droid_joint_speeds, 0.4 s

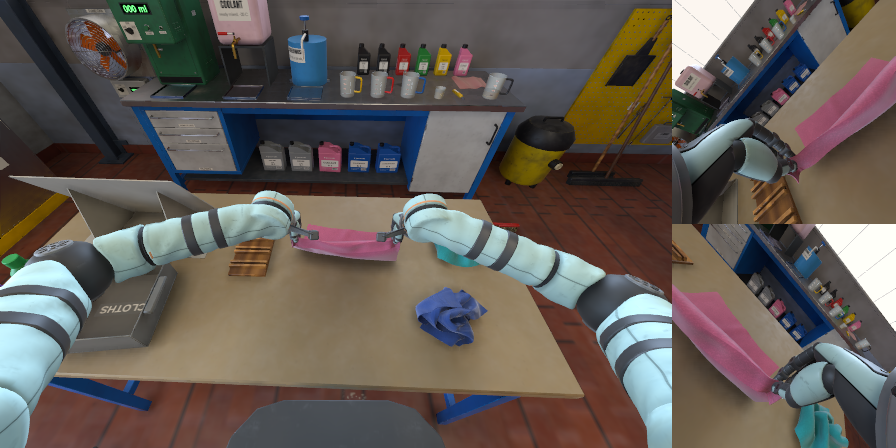R joints 48 44 -52 105 59 -94 92, 508 -154 993, -1 0 -100, 100 -2 -1, 0, tips 15 39 102, 18 47 105, 3 42 103. L joints 59 42 -65 101 61 -89 98, 515 105 995, -1 0 -100, -100 3 1, 0, tips 14 -37 103, 18 -48 105, 3 -43 103. Torso joints 366. Base. Head 0 45. Camera 88 0 1498, 69 0 -73, 0 -100 0

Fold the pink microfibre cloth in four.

[-0.02, -0.04, -0.03, 0.28, 0.07, -0.32, 0.31, 1.00, 0.000, 0.000, 0.000, 0.000, 0.000, 0.000, 0.000, 0.000, 0.000, -0.10, 0.23, 0.03, 0.40, 0.05, -0.16, 0.19, 1.00, 0.000, 0.000, 0.000, 0.000, 0.000, 0.000, 0.000, 0.000, 0.000, 0.000, 0.000, 0.000, 0.000, 0.00, 0.00]
